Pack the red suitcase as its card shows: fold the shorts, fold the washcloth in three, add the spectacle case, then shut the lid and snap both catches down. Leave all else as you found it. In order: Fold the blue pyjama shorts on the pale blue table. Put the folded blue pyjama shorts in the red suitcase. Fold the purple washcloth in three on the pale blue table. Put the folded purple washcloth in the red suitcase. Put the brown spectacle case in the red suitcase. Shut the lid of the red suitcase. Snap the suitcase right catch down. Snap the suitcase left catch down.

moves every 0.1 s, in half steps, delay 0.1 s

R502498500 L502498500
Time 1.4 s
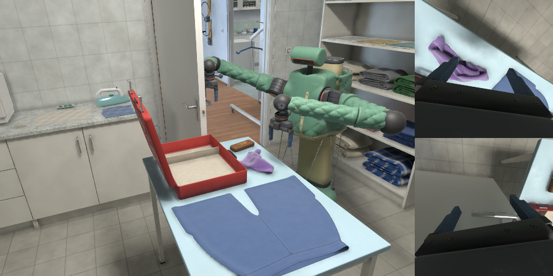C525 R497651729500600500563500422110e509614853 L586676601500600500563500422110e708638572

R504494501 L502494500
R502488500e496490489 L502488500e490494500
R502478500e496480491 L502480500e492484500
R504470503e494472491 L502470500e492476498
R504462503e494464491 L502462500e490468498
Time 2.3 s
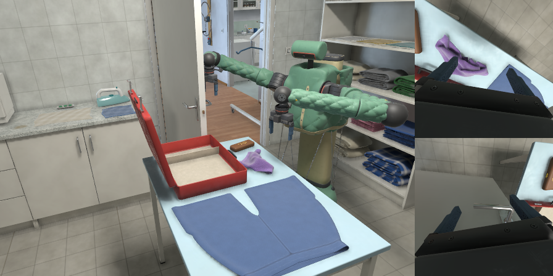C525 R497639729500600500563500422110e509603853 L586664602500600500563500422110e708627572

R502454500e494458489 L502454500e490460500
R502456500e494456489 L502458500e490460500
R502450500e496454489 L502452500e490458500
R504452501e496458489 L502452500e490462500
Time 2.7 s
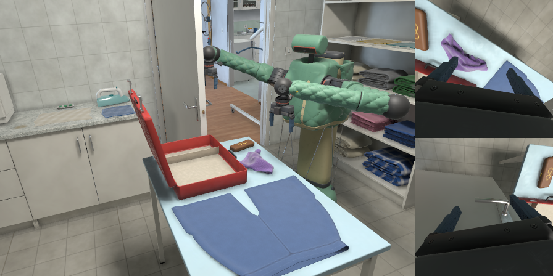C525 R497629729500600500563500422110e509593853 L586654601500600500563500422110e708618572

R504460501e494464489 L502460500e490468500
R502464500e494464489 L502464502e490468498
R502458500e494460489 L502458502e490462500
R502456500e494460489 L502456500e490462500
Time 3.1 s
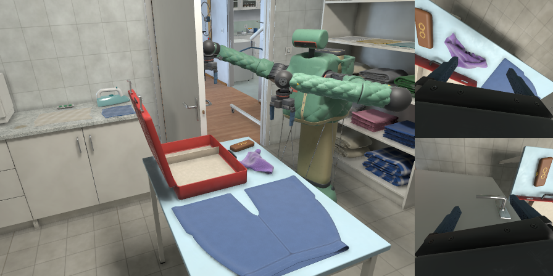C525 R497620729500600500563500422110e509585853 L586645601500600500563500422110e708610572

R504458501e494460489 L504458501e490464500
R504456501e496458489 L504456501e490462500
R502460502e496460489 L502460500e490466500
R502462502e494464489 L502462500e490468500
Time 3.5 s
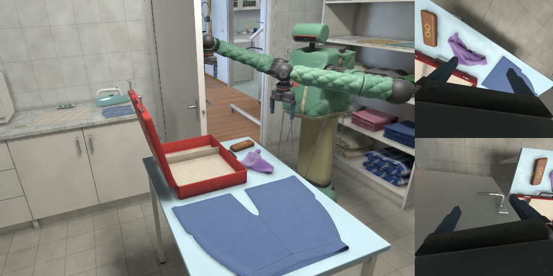C525 R497612729500600500563500422110e510576853 L586637601500600500563500422110e708601572

R502458500e494462489 L502458500e490464500
R502458500e495460487 L502458500e490464500
R504460501e494462489 L502460502e488466500
R504460501e494462489 L504460503e488466500
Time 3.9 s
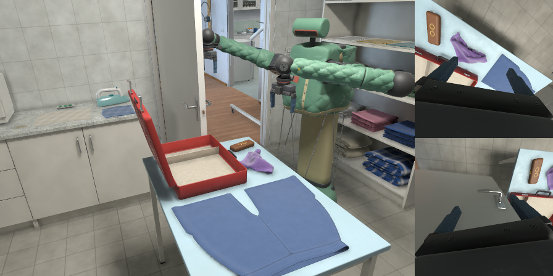C525 R497605729500600500563500422110e510568853 L586629601500600500563500422110e708592572

R502458500e495460487 L504460501e490466500
R502460500e495462487 L502460500e490466500
R504462501e494464489 L502462500e488468500
R504460501e494462489 L502460500e488466500
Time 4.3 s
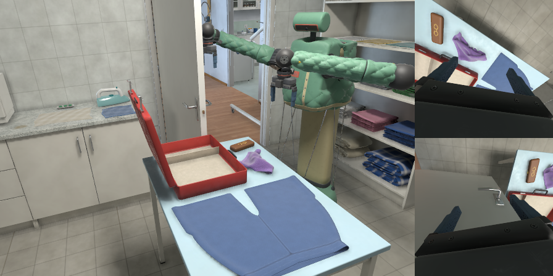C525 R497596729500600500563500422110e510560853 L586621601500600500563500422110e708584572

R502456500e495458487 L502458500e490464500
R502458500e495460487 L502460500e490464500
R504462501e494462489 L504462501e490466500
R504470503e494466489 L504470501e490470498
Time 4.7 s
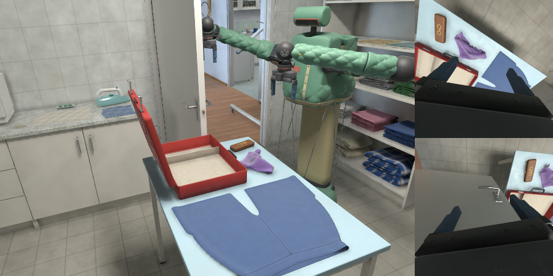C525 R497587729500600500563500422110e510552853 L586612601500600500563500422110e708576572

R502478502e494474489 L502478502e490478498
R502488500e494486489
L502496500
hold
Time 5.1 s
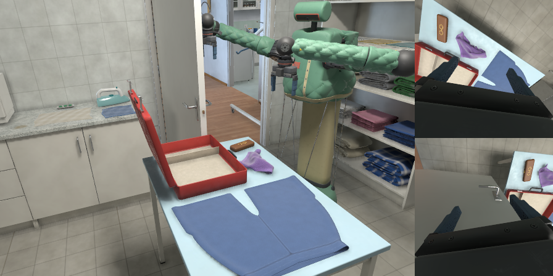C525 R497583729500600500563500422110e510546854 L586608602500600500563500422110e708571572

hold
hold
hold
B501503499
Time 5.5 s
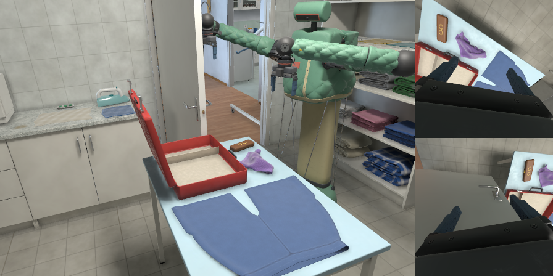C525 R497583729500600500563500422110e510546854 L586608601500600500563500422110e708571572

B503511496
B505522492
B508532488
B510540485
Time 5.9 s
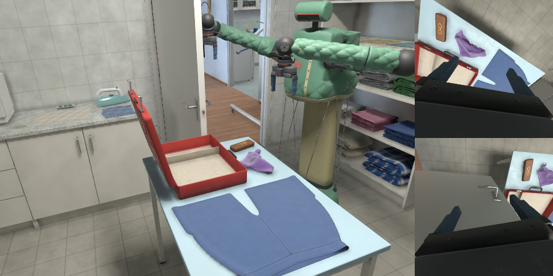C525 R499583727500600500562500421110e513546851 L586608598500600500562499421110e708571567

B512548483
B513553481
B514558479
B515559479
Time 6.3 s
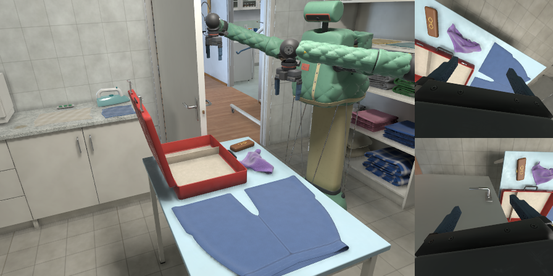C525 R507583715500600500557500418110e525546840 L587608582500600500557500418110e707571548

B515558479
B513554480
B512551482
B511545484
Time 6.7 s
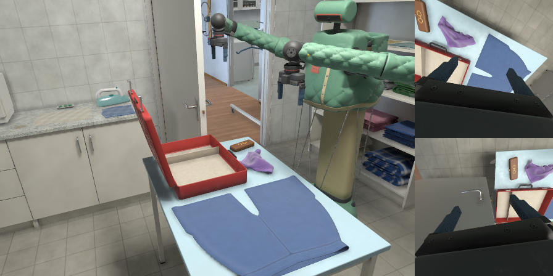C525 R514583703500600500552500415110e541546828 L586608565500600500552500415110e703571523

B509536487
B507527490
B504517494
hold
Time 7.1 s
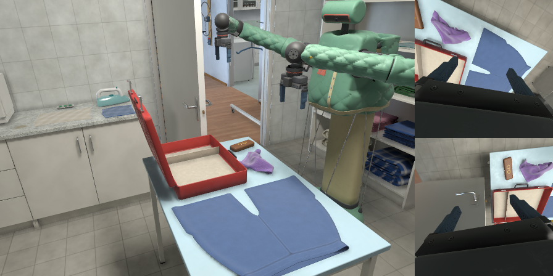C525 R519583695500600500549500413110e551546818 L585608555500600500549500413110e700571507

B503505499
B506509498
B510516496
B515524495
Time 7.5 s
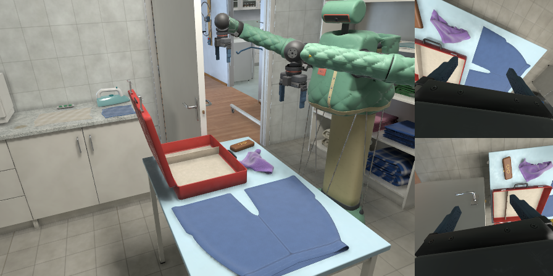C525 R518583695500600500549499413110e552546815 L584607554500600499549499413110e699571503

B519530493
B523536492
L504496501 B526541491
B528545490
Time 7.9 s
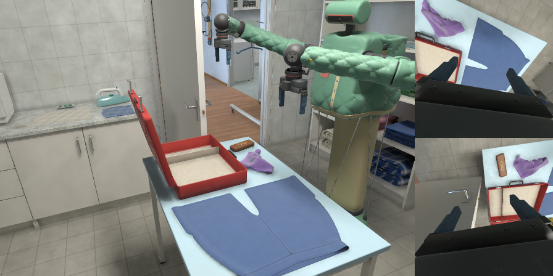C525 R517583680500600500547500412110e553546802 L580608538500600500547500412110e695571489

B531549489
B533552488
B534554488
B534554489
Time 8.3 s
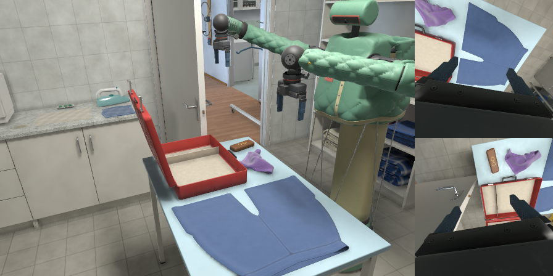C525 R515583663500600500544500410110e555546784 L573608519500600500544500410110e686571465

B535555489
B534554488
B533553488
B531550489
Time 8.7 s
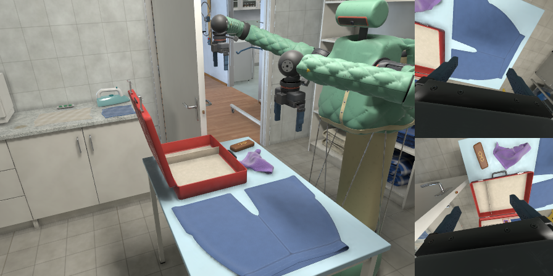C525 R513583641500600500540500409110e557546761 L565608495500600500541500409110e676571438

B530547490
B528543491
B524539492
B520533493
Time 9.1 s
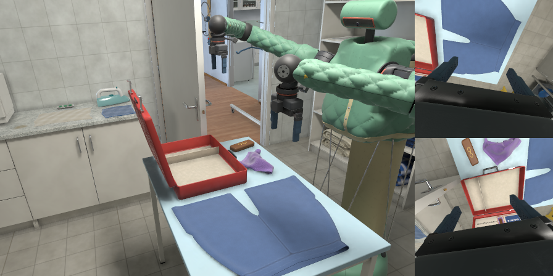C525 R510583625500600500538500408110e557546742 L559608478500600500538500408110e667571415

B517528493
B513521495
B509514497
B505507499
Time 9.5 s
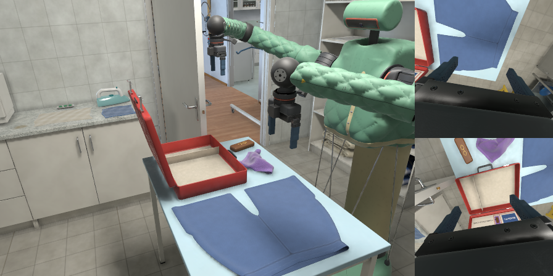C525 R508583614500600500536500407110e558546731 L554608465500600500536500407110e661571402

hold
hold
hold
hold
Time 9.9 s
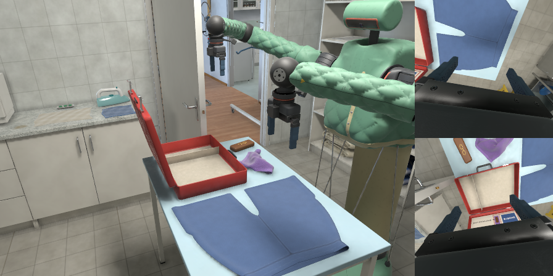C525 R508583613500600500536500407110e558546729 L553608465500600500536500407110e660571399

hold
hold
hold
hold
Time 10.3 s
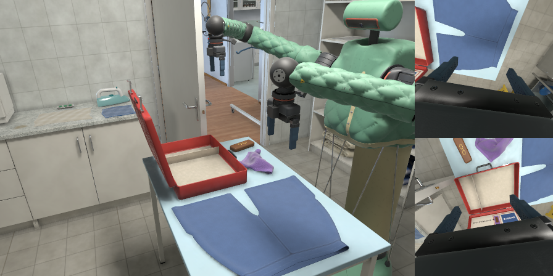C525 R507583613500600500536500407110e557546728 L553608465500600500536500407110e660571400

hold
R506502489 L502502498
R507510475500500500496 L499508494500500500496
R508520453 L494518489
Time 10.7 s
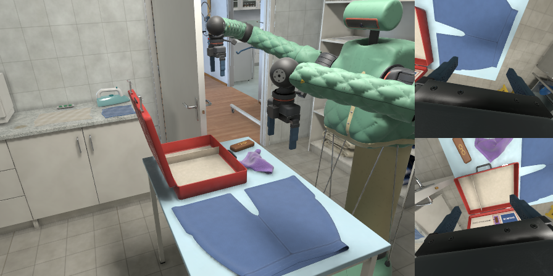C525 R508584612500600500536500407110e557546728 L553609465500600500536500407110e660571400

R510528433500500500492 L491524484500500500492
R511538417e453484431 L490532480
R512542411500500500495e452482425 L490534478500500500495
R511546406e448486416 L490536478
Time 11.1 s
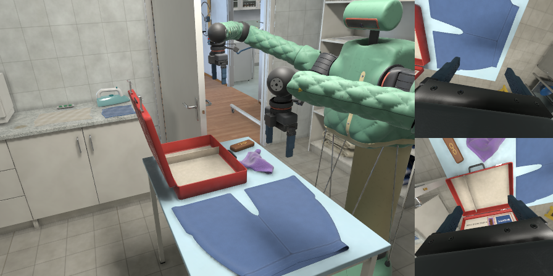C525 R509591597500600500536500407097e550544719 L551615461501600500536500407097e660573399

R509548408500500502496e448494414 L490536480500500502496
R504548409e449498410 L488538479
R502548413498500500496e451504410 L486538479500500500496
R499548416498500500500e453508411 L486538479500500500500
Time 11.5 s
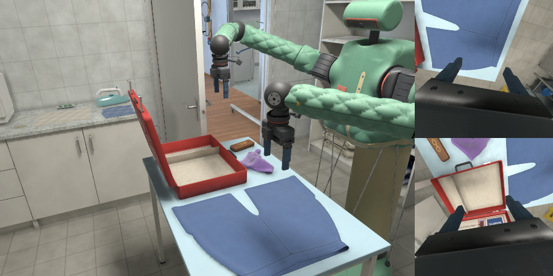C525 R510601579500600501536501407093e541541702 L548622457500600500536500407093e660577399

R496552420500500500495e455512409 L486540479500500500495
R494550421e459516412 L486538479
R489550424498500502496e462520415 L486538481500500502496
R489552426e465524413 L486538481
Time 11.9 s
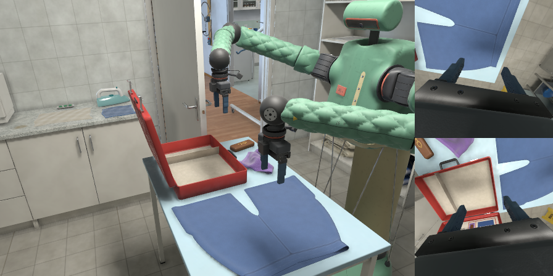C525 R509614559500600501536501407080e533542685 L544633451501600500536500407080e660580399

R485552432498500502496e467528414 L486538479500500502496
R483556433e469532414 L486540479
R480554437500500500495 L484540480500500500495
R479554443500500500500 L484540480
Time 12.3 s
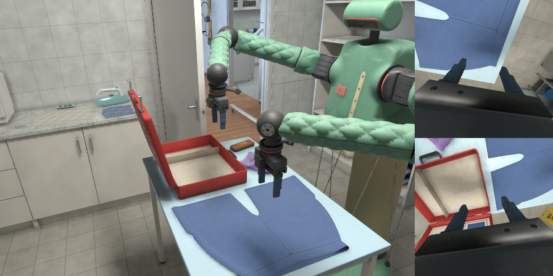C525 R505626543500600500536500407071e527546669 L541642446500600500536500407071e659584399

R477552444498500502496 L484540478498500500496
R474554448 L484540480
R471554451500500500496 L484538480500500502496e476514507
R468556455e485542425 L484540478
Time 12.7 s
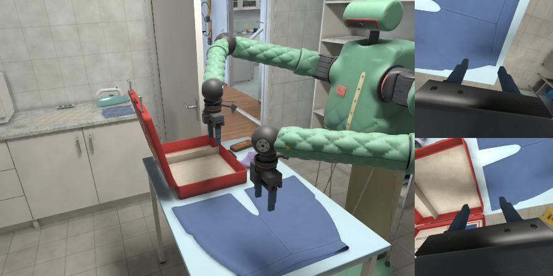C525 R500636532500600500536500407067e523553655 L537650441500600500536500407067e657588399

R466556456500500502496 L484540476500500500496
R465556462 L484542478
R460558465 L482540478
R452558466 L481540476
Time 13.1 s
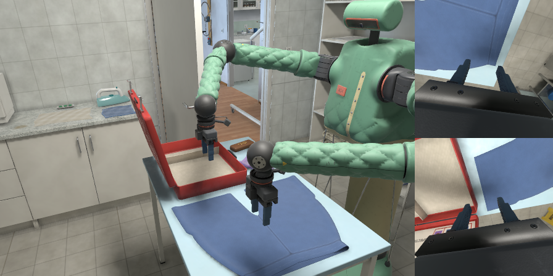C525 R493649522500600501536501407059e520560642 L534660436501600500536500407059e655590400

R442556464498500500497 L479538471500500502497
R433558460e497564416 L475538470
R429558459 L476538468
R428558461 L476540468
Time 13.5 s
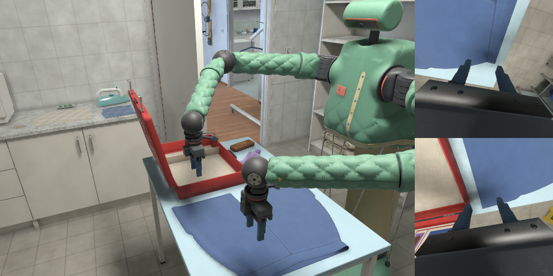C525 R479664512501600500536500407056e519571630 L528671429500600500536500407056e652594401

R432560464500500502496 L477540471498500500496
R437562467 L481542476
R446564475 L484544480e466526517
R460566484 L489550485500500502500e464524517
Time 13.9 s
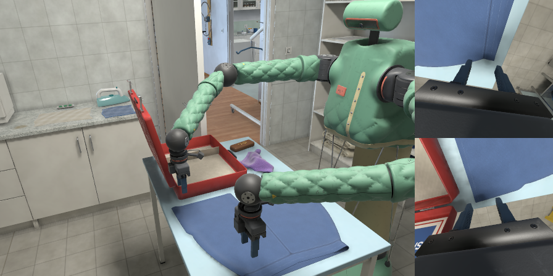C525 R464678504501600501536500407052e520583615 L523680422501600500536500407052e647599403

R478566489 L493554493
R491566496 L498558498
R498560502500500502497 L502554502500500500497
R501548504500500502497 L502546502500500500497
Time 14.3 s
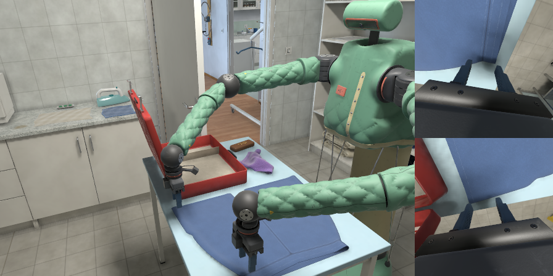C525 R459691501501600501536500407052e523595606 L521691420500600500536500407052e644603405

R502530502 L502530502
R502510502 L502512502
hold
hold
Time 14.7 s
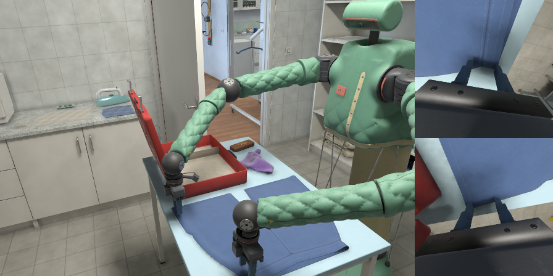C525 R459699501500600501536500407049e523600604 L522699420500600500536500407049e644607406

hold
hold
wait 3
L501494504
L503492505
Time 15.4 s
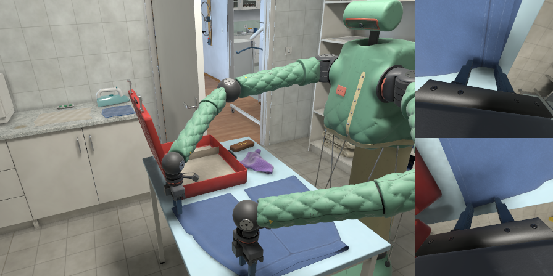C525 R459699501500600500536500407049e523600604 L522699420500600500536500407049e643607406

L503492505
hold
hold
R504500503 L502500502
R501504504 L502504502
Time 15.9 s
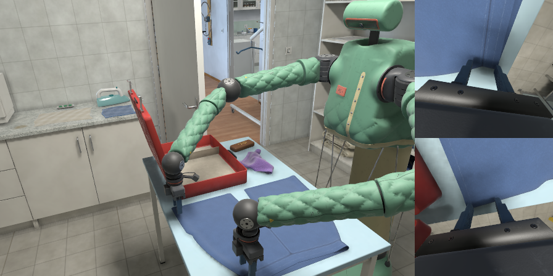C525 R459699502500600500536500407049e523600604 L522699420500600500536500407049e644607406

R501508504498500500500 L500508502
R502510502 L500512502
R502512502 L500512502
R502512502 L502512502
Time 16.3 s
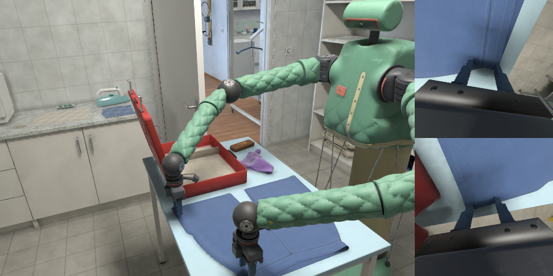C525 R459701502500600500536500407049e524601604 L522701420500600500536500407049e643608406

R501508504 L502510502
R501506504 L502506502
Le477506512
L502498502
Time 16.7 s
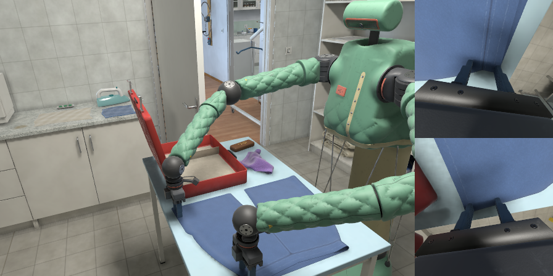C525 R459704502500600500536500407049e524603603 L521704420500600500536500407049e643609407

hold
hold
hold
R504500503 L502498502
R504502503 L502502502
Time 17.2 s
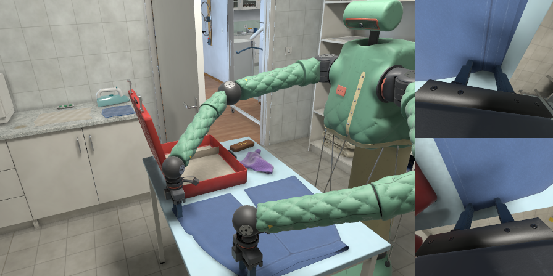C525 R459704502500600500536500407049e524603603 L521704420500600500536500407049e642609407

R502502502 L502502502
R502502502 L502502502
R502502502 L502502502
R502502502 L502504502
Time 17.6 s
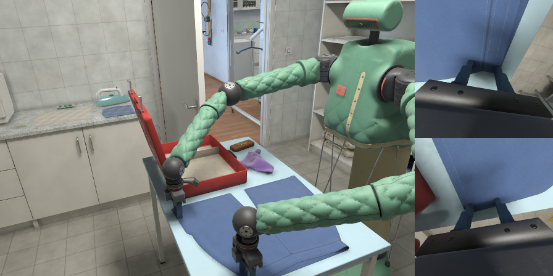C525 R459706502500600500536500407049e524604603 L521705420500600500536500407049e642609407

R502502502 L502504502
hold
R502502502
hold
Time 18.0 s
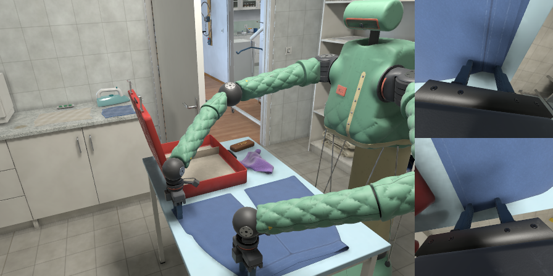C525 R459706502500600500536500407049e525605602 L521706420500600500536500407049e642609407

hold
R502502502500500502493 L502502502500500500493
R504502501 L501502504
R504502499498500500490 L501504506500500500490
R505502497 L500502508
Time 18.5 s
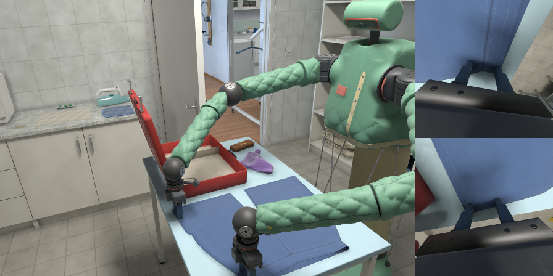C525 R459706502500600500536500407049e525605602 L521706420500600500536500407048e641609407

R505502497500500500490 L500502508500500500490
R505502497500500500490 L498502508500500502490
R505502497500500500494 L498502508500500500494
R505500495 L500502510
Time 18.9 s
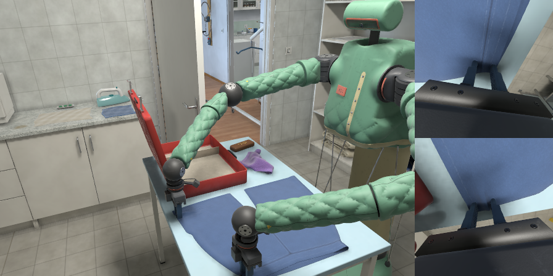C525 R460706501500600500536500407029e525605601 L521706421500600499536499407029e641610407

R505502495498500500494 L500502510500500500493
R505502495 L500502510
R505500497500500502493 L500504508502500500493
R505502497 L500502510
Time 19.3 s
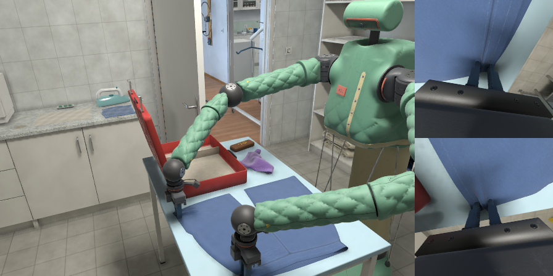C525 R460706499500600499536499407018e525605600 L520706422500600499536499407018e641610408

R505502497500500500495 L500504510500500500493
R505502497 L498504510500500500493
R505502497498500500495 L498502510500500500495
R505502497498500500495 L500504510500500500495
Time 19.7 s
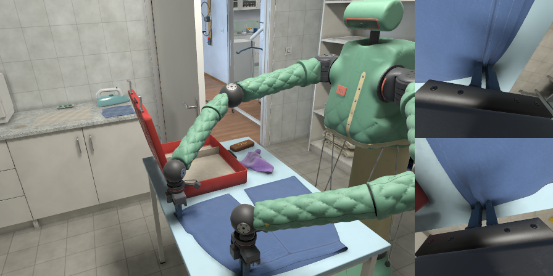C525 R461706498500600500536500407010e526605599 L520706424500600500536500407009e640610408

R505502497 L500504510
L500502508
hold
hold
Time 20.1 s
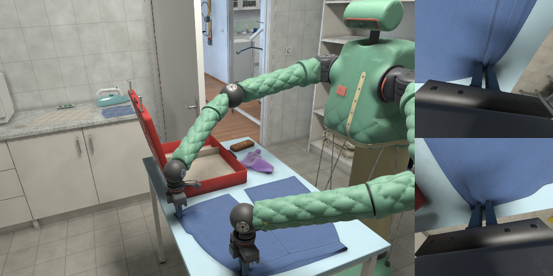C525 R461706497500600499536499407008e526606599 L520706425500600500536500407008e640610408

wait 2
R504492503 L503498505
R507480504 L505490505
R511462506 L507480506
R517446508 L511468506
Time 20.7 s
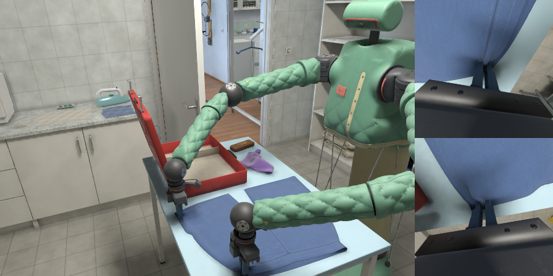C525 R462704497500600499536499407008e525604600 L520705425500600500536500407006e640610408

R524434511 L514458509
R530426512 L518452510
R534426515500500502500 L521452508500500502500
R538430516 L522454511500500502500
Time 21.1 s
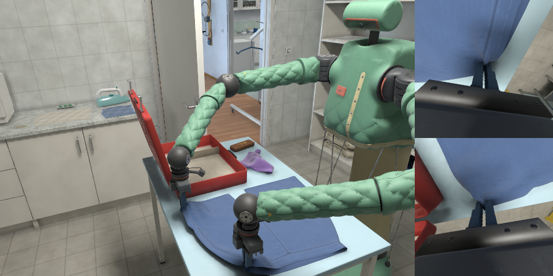C525 R466692499500600499536499407008e522595607 L522698426500600500536500407006e644607406

R541434519499500504500 L526458512497500504500e514484493
R545436519499500506500 L528460512497500505500
R551438521496500507500e495458524 L532460513496500507500
R554442523496500507500 L536462515498500508500
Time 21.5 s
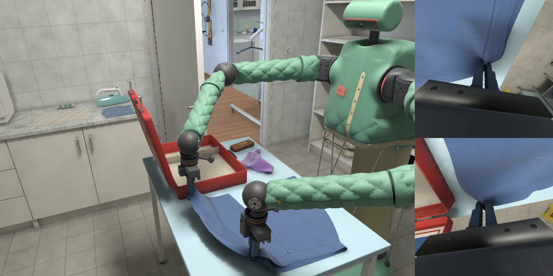C525 R475677502496600498536500407008e520583617 L528688428496600498536500407006e650602402

R558446524499500506500 L536464515498500508500
R560450525499500506500 L536466515496500507500
R558454524496500507500 L536470515496500507500
R562456527496500507500 L537470518496500507500
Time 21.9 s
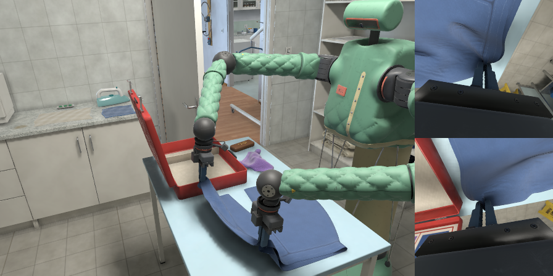C525 R488666507490599496536500407008e519572627 L536681431490599496536500407006e660599399

R564460527496500507500 L540472516496500507500
R568460528496500507500e504468519 L543474517498500508500
R570468529498500508500 L543480517498500508500
R570472529498500508500 L543482517496500507500e526494495
